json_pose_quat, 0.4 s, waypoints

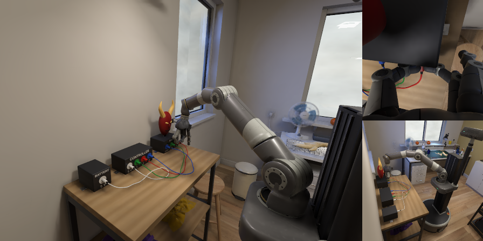R 672 -351 887, 10 17 -98, -6 -98 -17, 5, tips 0 -16 157, 30 95 176, 0 12 159, -30 95 177. Base. Camera 128 614 1342, 47 -85 -25, -87 -50 5
{"arm": {"position": [0.672, -0.351, 0.887], "rotation": [0.085, -0.995, 0.034, -0.045], "gripper": 0.005, "thumb": [0.000, -0.016, 0.157], "index": [0.030, 0.095, 0.176], "middle": [0.000, 0.012, 0.159], "ring": [-0.030, 0.095, 0.177]}, "base": [0.000, 0.000, 0.000]}

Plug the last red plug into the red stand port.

{"arm": {"position": [0.683, -0.351, 0.888], "rotation": [0.085, -0.995, 0.033, -0.047], "gripper": 0.000, "thumb": [0.000, 0.001, 0.145], "middle": [0.000, -0.016, 0.139], "ring": [-0.030, 0.095, 0.176]}}
